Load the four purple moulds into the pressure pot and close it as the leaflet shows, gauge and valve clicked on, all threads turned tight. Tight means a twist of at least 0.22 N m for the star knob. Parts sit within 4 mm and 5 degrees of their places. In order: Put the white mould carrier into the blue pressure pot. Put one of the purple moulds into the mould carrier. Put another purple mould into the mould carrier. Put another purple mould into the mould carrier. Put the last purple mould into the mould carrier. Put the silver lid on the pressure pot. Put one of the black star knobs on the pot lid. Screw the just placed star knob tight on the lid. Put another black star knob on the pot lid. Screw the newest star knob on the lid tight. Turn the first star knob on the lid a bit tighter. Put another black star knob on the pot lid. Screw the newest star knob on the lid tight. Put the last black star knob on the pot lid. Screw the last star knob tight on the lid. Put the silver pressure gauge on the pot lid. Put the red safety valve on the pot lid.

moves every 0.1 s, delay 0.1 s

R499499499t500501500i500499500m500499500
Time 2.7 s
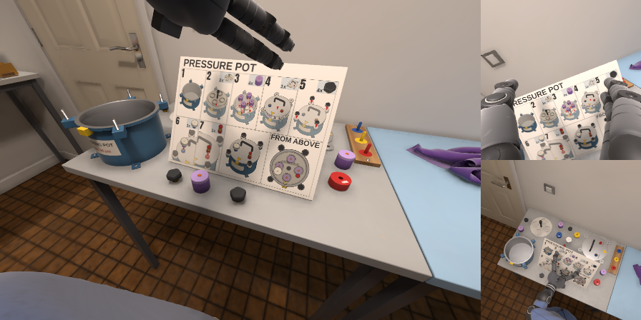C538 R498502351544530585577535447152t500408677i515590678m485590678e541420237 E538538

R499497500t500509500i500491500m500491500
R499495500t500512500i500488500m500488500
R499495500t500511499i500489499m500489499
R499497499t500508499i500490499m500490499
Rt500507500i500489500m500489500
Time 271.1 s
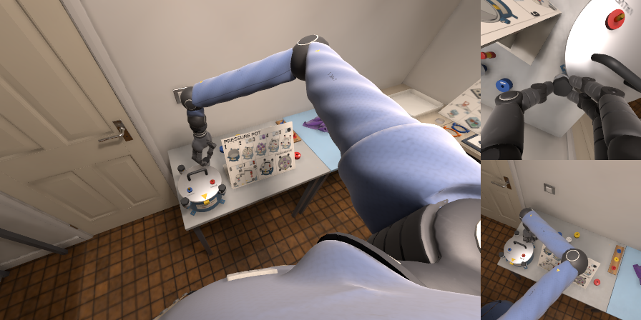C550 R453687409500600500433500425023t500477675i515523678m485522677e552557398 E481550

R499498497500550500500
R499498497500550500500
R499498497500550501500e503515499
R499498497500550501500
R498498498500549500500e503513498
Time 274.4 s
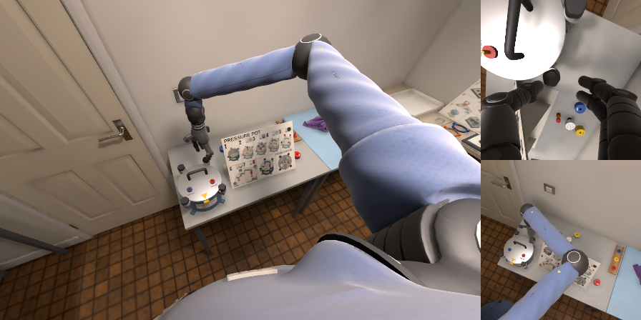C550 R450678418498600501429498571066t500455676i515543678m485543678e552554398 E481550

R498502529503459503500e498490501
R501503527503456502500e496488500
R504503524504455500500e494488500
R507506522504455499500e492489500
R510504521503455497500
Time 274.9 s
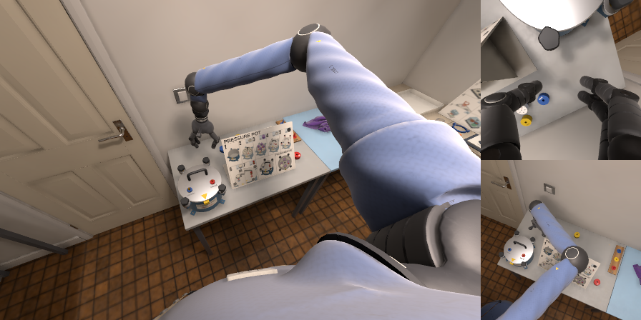C550 R451682432495600502400495499068t500454676i515544678m485544678e549549398 E481550

R512505520503455495500
R514508517502455494500
R516505517502456493500e476485497
R517504515502456492500
R518504513502456491500
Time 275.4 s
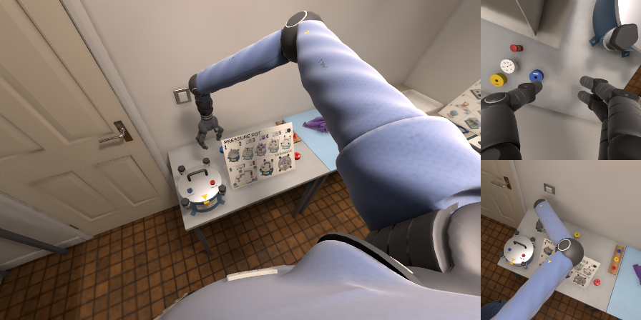C550 R459685442503600503433505426068t500454676i515544678m485544678e540539397 E481550

R519504512502457490500e486503499
R519506511502457490500e500520502
R520507511502457490500e507524503
R521506512502457490500e507517502
R519506510502457490500
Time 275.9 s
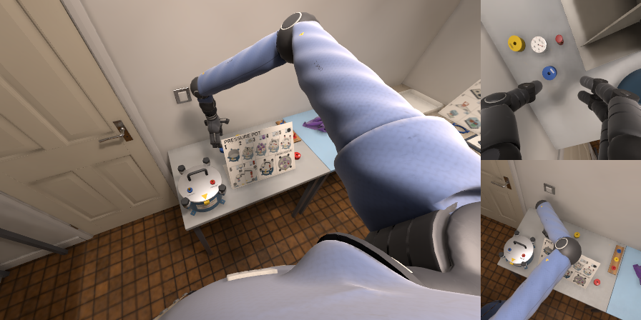C550 R469689449513598512499512401068t500454676i515544678m485544678e540543397 E481550

R519506510502457490500
R519505511501457490500
R520506511500456491500
R521509512500456492500e506489499
R524510513500457494500
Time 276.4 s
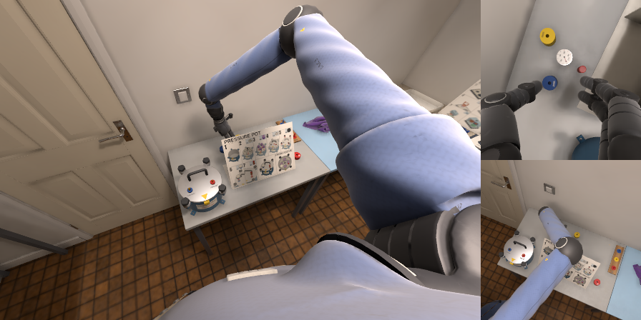C550 R481694457515596526578505437068t500454676i515544678m485544678e542537397 E481550

R525514515499464496500e524507502
R526517516499472498500e536521503
R519518513499483499500e532531503
R511516508e521531502
R503508503e509521501
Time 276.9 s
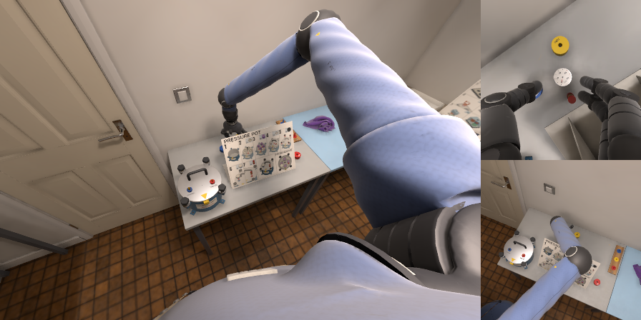C550 R491701464507596528597500476068t500454676i515544678m485544678e553542397 E481550

Re504511500
R499498498501500500500
hold
R500499499
R500506501
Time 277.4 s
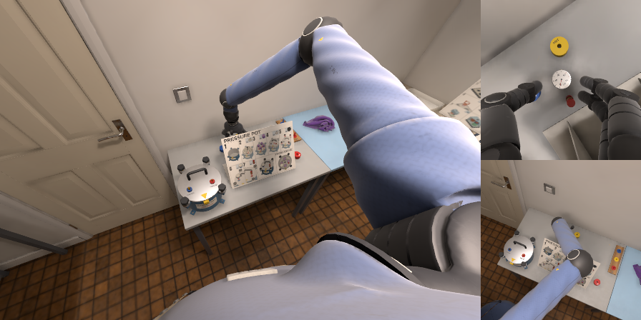C550 R492702464507596529597500476068t500454676i515544678m485544678e556545398 E481550

R500514503
R501523504
R502528505
R502525504e522562497
R501517503e529560495
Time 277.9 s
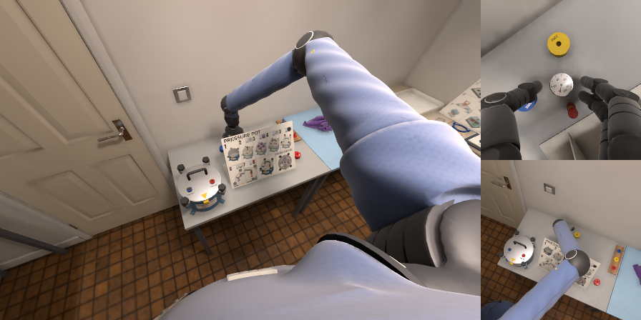C550 R492713467507596528597500476068t500454676i515544678m485544678e553553398 E481550

R505510502e517540496
hold
hold
hold
R500498498
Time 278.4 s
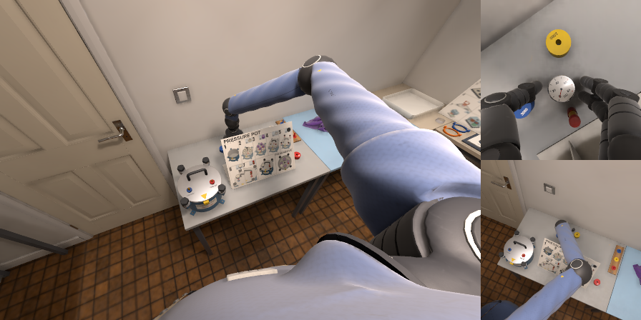C550 R492718467507596528597500476068t500454676i515544678m485544678e561569397 E481550

hold
Rt500507500i500493500m500493500
Rt500512500i500488500m500488500
Rt500512500i500488500m500488500
Rt500511500i500488500m500488500
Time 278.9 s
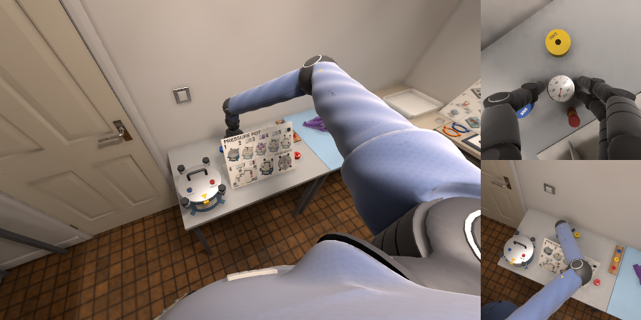C550 R493718467507596528597500476048t500464676i515535678m485535678e561569397 E481550

Rt500506499i500495499m500495499
Rt500514496i500490497m500489497
Rt500525491i500483494m500481494
Rt500528489i500480493m500478493
Rt500530488i500477493m500475492
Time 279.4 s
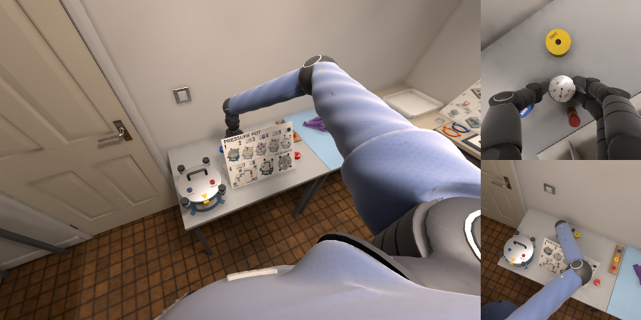C550 R493718467507596528597500476040t500469676i515530677m485532678e561569397 E481550

Rt500529489
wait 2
R497490498
R493481495
R484470490501499500500
R475464484502498500500
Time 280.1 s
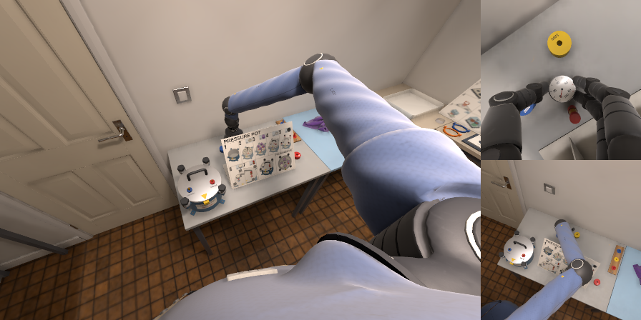C550 R491713466507596529597500476039t500469675i515530677m485531678e562564397 E481550

R467462478503496501500
R461463474504493501500
R459465471506490501500
R458466471507487502500e492478501
R459469468507485502500e493481501
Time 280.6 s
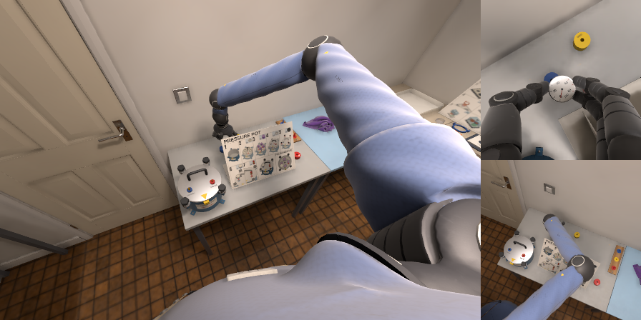C550 R474696456502593536599503486039t500469675i515530677m485531678e560555398 E481550

R460469466506484502500e495483500
R463471462505484501500e492482500
R467471459504484500500e494482499
R473472454502485499500e495483499
R480473450501485499500e497483499
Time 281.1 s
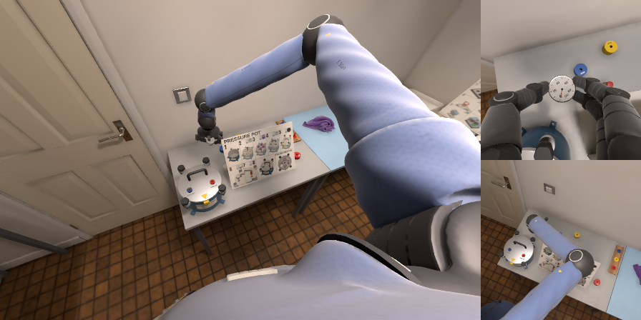C550 R453679436487589544598505518039t500469675i515530677m485531678e556541398 E481550

R487471448501484498500e502479498
R493473446500484498500e504481498
R497476445499485497500e506480497
R500480443498485496500e502482497
R500487442496484495500e500488498
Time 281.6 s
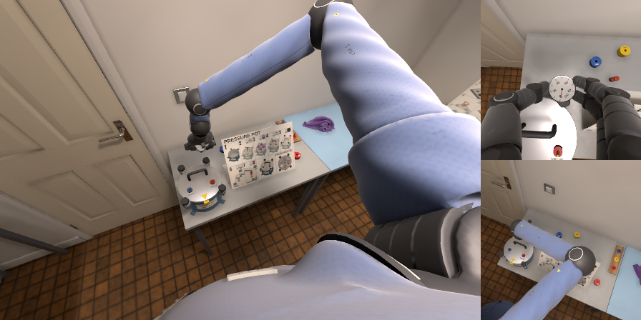C550 R448666408478589541590501544039t500469675i515530677m485531678e556530396 E481550

R499491441495484495500e497491499
R499499440494485494500e491496500
R499503440494485493500e484499500
R497508441494487494500e477503500
R495512443494490495500e473507500
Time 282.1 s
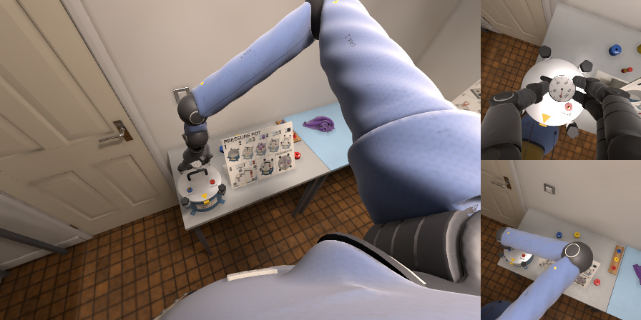C550 R448664378478594527574498568039t500469675i515530677m485531678e548527396 E481550

R494518450495494496500
R493521461497496497500
R494519477
R495515490
R497508496
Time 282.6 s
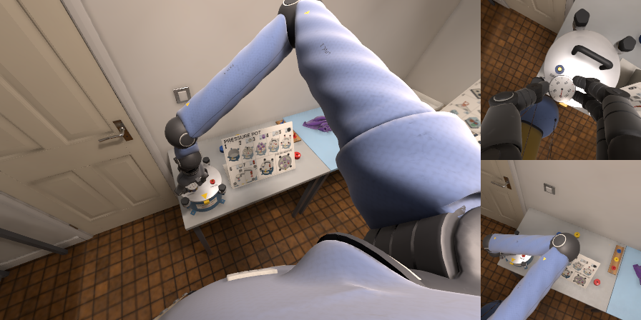C550 R445674358480596520567498574039t500469675i515530677m485531678e536534396 E481550

hold
hold
hold
R495498503
R490498507
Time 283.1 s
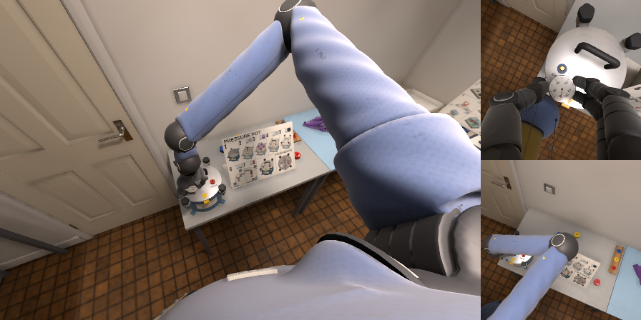C550 R445676358480596520567499574039t500469675i515530677m485531678e535535396 E481550

R486498510
R485499512
R487501511
R490503507
R494501503
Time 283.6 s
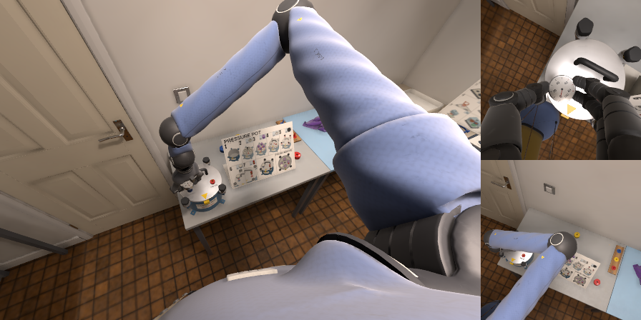C550 R438676364481596519567499574039t500469675i515530677m485531678e533536396 E481550

hold
hold
R500499498
hold
hold
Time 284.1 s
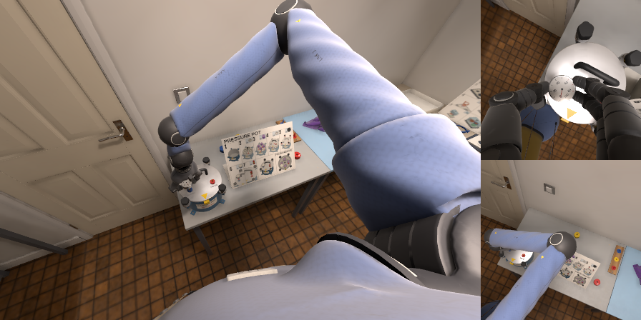C550 R437676365480596520567499574039t500469675i515530677m485531678e533536396 E481550

R499500499
R499502498e499501500
R499504498
R499504499
R500505499
R499505499
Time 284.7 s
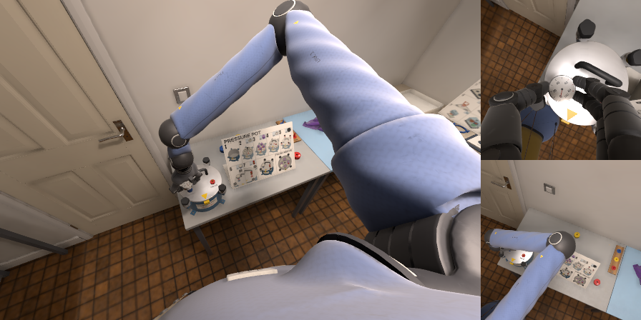C550 R437679364481596520567498574039t500469675i515530677m485531678e532537396 E481550

R499505499
R499504499
R499504498
R499503498
R499504499
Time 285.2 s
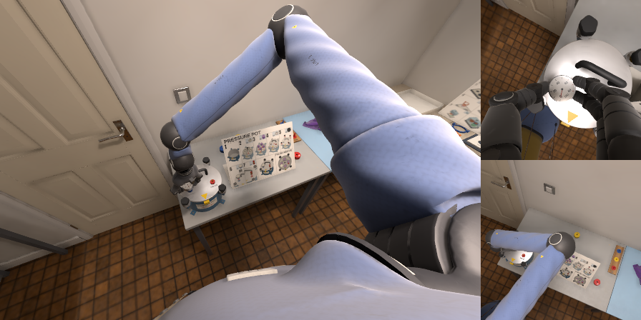C550 R437681365480596520567499574039t500469675i515530677m485531678e532539396 E481550

R499499499
hold
hold
hold
hold
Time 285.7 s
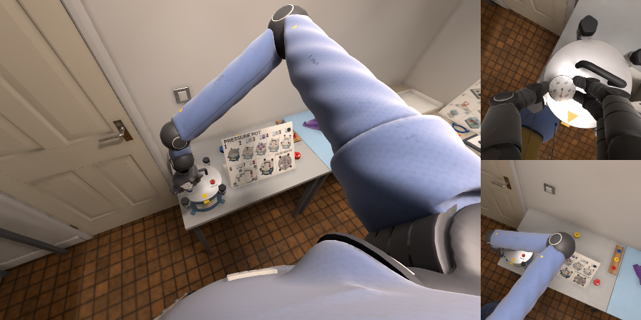C550 R437681365480596520567498574039t500469675i515530677m485531678e532539396 E481550

hold
R499501498
R499503498
R499505499t500528490m500474491
R499507499
R499508499
Rt500529489m500476493
R499508499
R499507499
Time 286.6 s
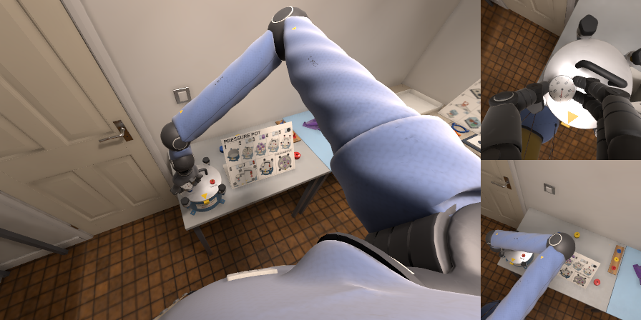C550 R437682365480596520567499574039t500470675i515530677m485532677e531540397 E481550

R499504499
R499502499
R499501499
R499500499
R499499499
hold
